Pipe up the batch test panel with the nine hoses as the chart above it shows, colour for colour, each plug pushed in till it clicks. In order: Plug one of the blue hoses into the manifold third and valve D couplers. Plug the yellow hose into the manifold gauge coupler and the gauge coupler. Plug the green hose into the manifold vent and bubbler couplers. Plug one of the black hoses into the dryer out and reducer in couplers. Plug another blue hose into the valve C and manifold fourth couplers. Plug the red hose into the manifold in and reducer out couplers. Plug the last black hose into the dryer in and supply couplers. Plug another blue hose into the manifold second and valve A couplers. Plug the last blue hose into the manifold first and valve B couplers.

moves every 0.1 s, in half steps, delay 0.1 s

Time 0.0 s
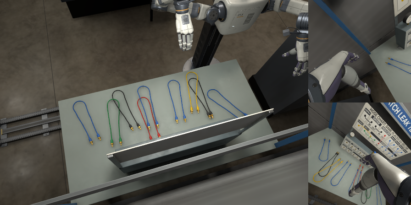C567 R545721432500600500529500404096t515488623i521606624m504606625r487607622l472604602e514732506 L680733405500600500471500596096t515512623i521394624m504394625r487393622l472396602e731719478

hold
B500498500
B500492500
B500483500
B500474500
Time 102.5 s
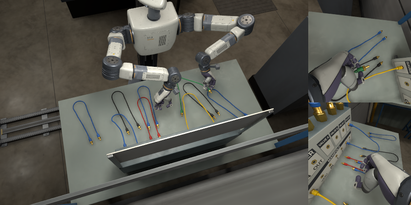C567 R523796367530587462406519471014t517526606i517568608m506544574r490540566l479539559e454735396 L594813405485563424422445471004t518468607i518444608m506454562r490457556l478458551e641749483

R580556533496498514500
R578556534495498512500
R576556534495498512500e596560510
R573556531497498511500e587592506
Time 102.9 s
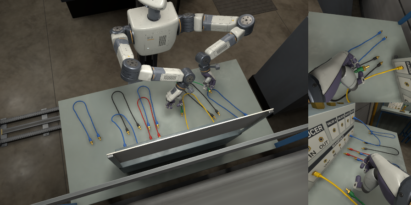C567 R542809374520589458405507470014t517526606i517568608m506544574r490540566l479539559e477742397 L594813405485563424422445470004t518468607i518444608m506454562r490457556l478458551e641749483

R562566526497500511500e571608507
R545574520496500509500e550610508
R524570512e526592505
R507556504e504568501
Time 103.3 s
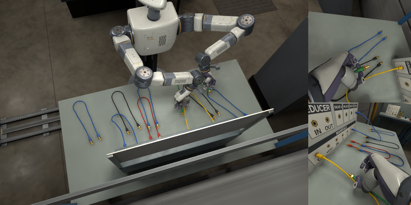C567 R553824379513589457405500469014t517526606i517568608m506544574r490540566l479539559e492763399 L594813405485563424422445470004t518468607i518444608m506454562r490457556l478458551e641749483

R500532500
R498512501
hold
hold
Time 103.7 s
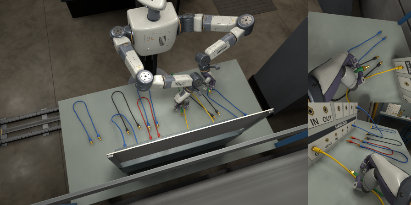C567 R554830379514589457405500469014t517526606i517568608m506544574r490540566l479539559e493772399 L594813405485563424422445471004t518468607i518444608m506454562r490457556l478458551e641749483

hold
hold
R506500500500512500500 L523488508
R515498502500524500500e533498520 L546476514t499491494i502513493
R520498505500528500500e541488526 L550476515
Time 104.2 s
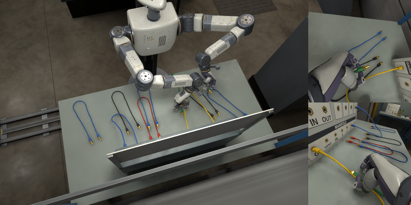C567 R554830379513589456404500472014t517526606i517568608m506544574r490540566l479539559e494772400 L596812405485563424421446470004t518468607i518444608m506454562r490457556l478458551e641750486

R518498505500528500500e543486527 L539482512
R515500502500530500500e542490530 L518490505
R513500501502528499500e539494528
R508500500501518498500e523496516 L499498498t503492495
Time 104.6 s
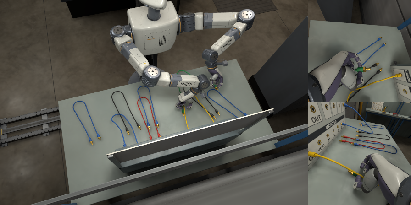C567 R557829380503589455400500494014t517526606i517568608m506544574r490540566l479539559e504770406 L604808408485563424422445471003t516467607i524444609m506454562r490457556l478458551e644752496

R504500501499506498500
hold
hold
hold
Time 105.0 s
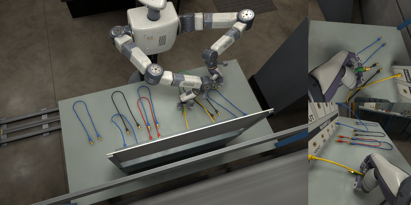C567 R559829380500589455400501501014t517526606i517568608m506544574r490540566l479539559e507769408 L604808408485563424422445471003t516467607i524444609m506454562r490457556l478458551e644752496

hold
Lt503492495i497513492
hold
R498500499
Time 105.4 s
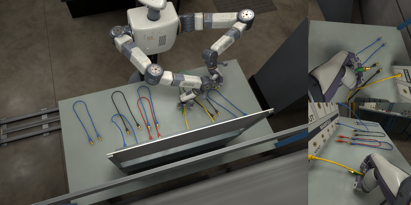C567 R559829380500589455400501501014t517526606i517568608m506544574r490540566l479539559e507769408 L604808408485563424422445471003t517467607i521443609m506454562r490457556l478458551e644752496

hold
hold
hold
R497524490501490502500e492524494
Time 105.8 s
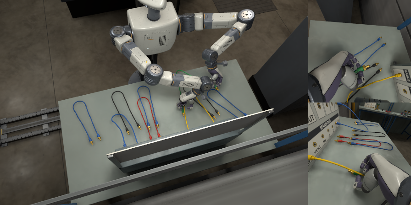C567 R558829380500589455400501501014t517526606i517568608m506544574r490540566l479539559e506769408 L604808408485563424422445471004t519467607i519443609m506454562r490457556l478458551e644752496

R494546481499480502500e480542487
R496548485501484502500e485546492
R502536493500494500500e494542502
R506520500e502532506
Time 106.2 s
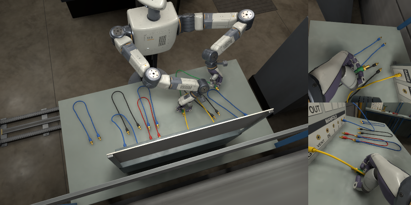C567 R558837377503589455400499491014t517526606i517568608m506544574r490540566l479539559e504776406 L604808408485563424422445470004t519467607i519443609m506454562r490457556l478458551e644752496

R507508502e504518505
Rm500500501
hold
Rt499499501i500499501
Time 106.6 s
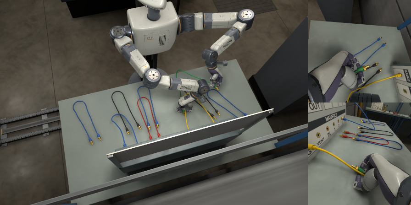C567 R558838377503589455400500491013t518527606i517568607m506544573r490540566l479539559e504780407 L604808408485563424422445471004t519467607i519443609m506454562r490457556l478458551e644752496

Rm500500502
Rt499504501i500495501
Rm500500501
Rt500504500i501495500
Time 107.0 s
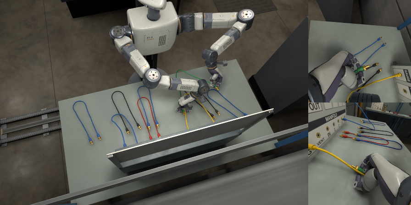C567 R558838377504589455400500491011t518528606i517565608m506543574r490540566l479539559e504780407 L604808408485563424422445471004t519467607i519443609m506454562r490457556l478458551e644752496

Ri500500499
Rt500502500i500501500
hold
Rt500501499i501496499
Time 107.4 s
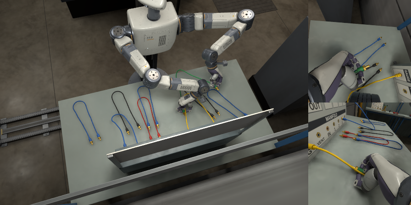C567 R559838377504589455400500491007t518532606i518564607m506543574r490540566l479539559e504780407 L604808408485563424422445471004t519467607i519443609m506454562r490457556l478458551e644752496

Rt500510495i502487494m500500498r500500497l500500498
Rt502518490i504480489m500500497
Rt502519489i504480488m500500497r500500497l500500497
Rt502519490i504482490m500500497r500500497
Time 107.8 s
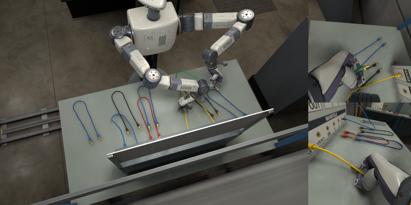C567 R559839377504589455400500491002t518535604i519559606m506543571r490540564l479540558e504781407 L604808408485563424422445471004t519467607i519443609m506454562r490457556l478458551e644752496

Rm500500497r500500497l501501498
Rt502519490i504481490m500500497r500500497l501501498
Rt502519489i504481489m500500497r500500497l501501498
hold
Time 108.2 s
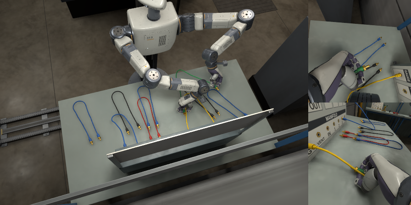C567 R559839377503589455400499491001t518536605i518559606m506543567r490540560l479540555e504781407 L604808408485563424422445471004t519467607i519443609m506454562r490457556l478458551e644752496

Rt502520488i504480488m500500497r500501497l500500498
R500498500 L499502496500502500500
R496464493501498498500m500501498l500500498e492468488 L484504467503506503500
R490426480502498493500t502519489i504480488m500501498r499501498e476436476 L467508435508508506500
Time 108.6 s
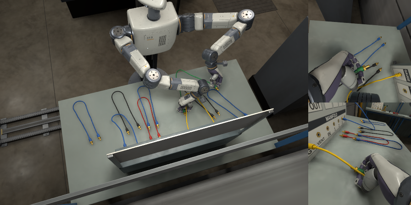C567 R559838377503589455400499491001t518536605i519560607m506543565r490541558l479541553e504780407 L604808408485563424421445471004t519467607i519443609m506454562r490457556l478458551e644752496

R475418451504494484500l500501498 L455510415510510505500
R462434426507488475500t502516491i503482490m500501499 L452510414508512506500t500491495i503514491
R456444411510486468500t502515492i504483491r500502499 L453508416509512508500t500489493i503516489
R457446410510486468500t502512494i503486493m500501499l500501499 L455508417509510508500t500486492i504518488
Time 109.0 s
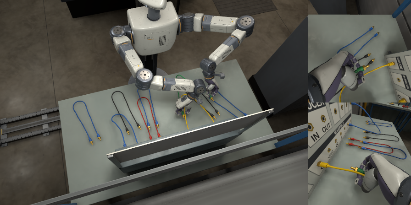C567 R553822366519589459402514485001t518536605i519560608m506545563r490542556l478542551e493768399 L594810390475567430422443474004t519467607i518443609m506454562r490457556l478458551e638746478

R460456412510486468500t501510495i502488493 L457510415509510508500t501484491i505520486e459490422
R462474419510486470500 L457510417509512508500t501482489i505522484e456496427
R474522439507490479500t501509496i498488494 L458508419507512508500t502480487i506523482e455500432
R489566463t502512494i503486492m500500501l500499501 L461508424506510507500e456508436
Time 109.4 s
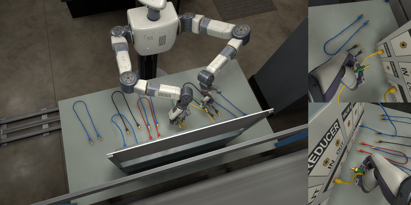C567 R546815348542585468410536478002t517535605i518560608m506546562r490543555l478542550e473764391 L584812372466569437423440476003t519467606i518444609m506454562r490457556l478458551e629745461

R504566470i503487493 L472508439506508505500
R513540465t502510496i502489494 L479506456503506503500t501481488i505522483
R511516474 L490502478501504502500
L496500493t500485491i504520486r500499499
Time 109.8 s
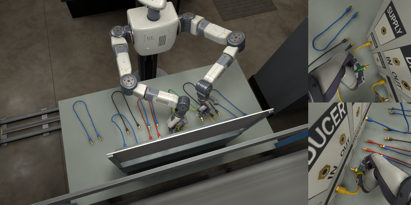C567 R546826342544585469410538477002t516535605i520560608m506546563r490544556l478542551e472770391 L578814361461570441424439478003t519467606i518443609m506454562r490457556l478458551e622747450

L500498500500500500500t500489494i504517489m500500499l500499499
Lt499493496i502513492
hold
Li502514491m500500501
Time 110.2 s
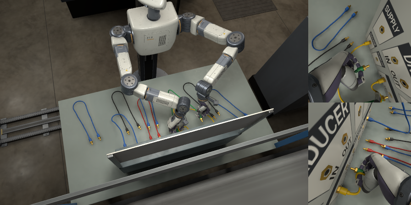C567 R547826341544584469410538477003t516535606i518560608m506546563r490544556l478542551e473771391 L577814360460570441424439478003t519467607i520443609m506454561r490456555l478457550e621747449

hold
hold
hold
Ll501501501
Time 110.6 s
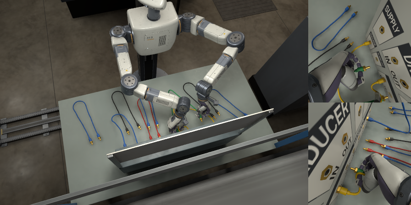C567 R547826341544584469410538477003t517535606i518560608m506546563r490544556l478542551e473771391 L577814360460570441424439478003t518467607i521443609m506454562r490456555l478457550e621747449

R503500497500502500500
R504502493501504502500
R505502490502506501500
R505504490502506501500
R505502488
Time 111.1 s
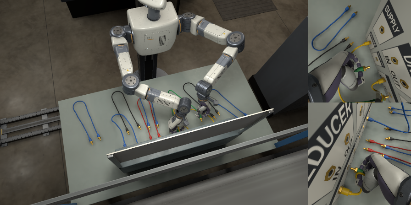C567 R547826340542585468410537479003t517535606i518560608m506546563r490544556l478542551e475771392 L577814360460570441424439478003t518467607i521443609m506454562r490456555l478458551e621747449

R505502488 Lt502493496
R502500487
R503498489
R502494491t503512494i503487492
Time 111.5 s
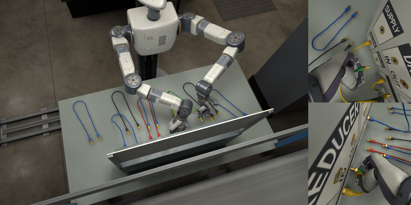C567 R548827338542585468409537481003t516535606i518560608m506546563r490544556l478542551e478771393 L577814360460570441424439478003t518467607i521443609m506454562r490456555l478458551e621747449

R502490491t503515493i503485491
R501488489t504518490i504482488
Rt504519488i502480487
Rt505521487i503478486
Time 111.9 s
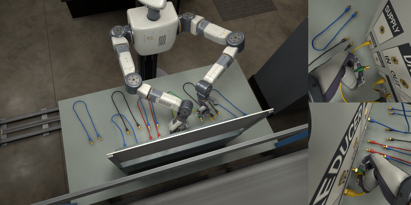C567 R548825337542585468409537481002t515536605i520559608m506546563r490544556l478542551e479770393 L577814360460570441424439478003t519467607i521443609m506454562r490456555l478458551e621747449

Ri505479486
hold
hold
R504496493491504498500
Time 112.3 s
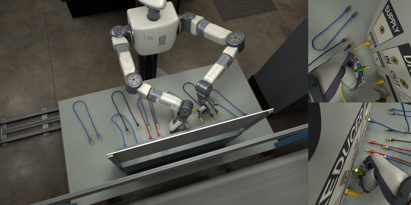C567 R548825336542585468409537481001t514536605i518559608m506546563r490544556l478542551e479770393 L577814360460570441424439478003t519467607i521443609m506454562r490456555l478458551e621747449

R504496486482508497500
R507496479478508496500
R508496477478508496500
R509492473484506496500
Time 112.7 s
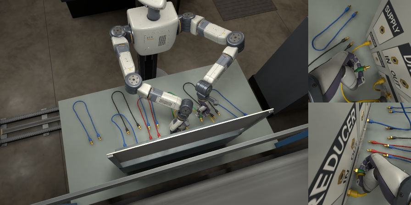C567 R549825334541580457409537481001t513536605i518560608m506546563r490544555l478542551e479770393 L577813360460570441424439478003t519467607i521443609m506454562r490456555l478458551e621747449

R510490468
R508490469
hold
R504494484
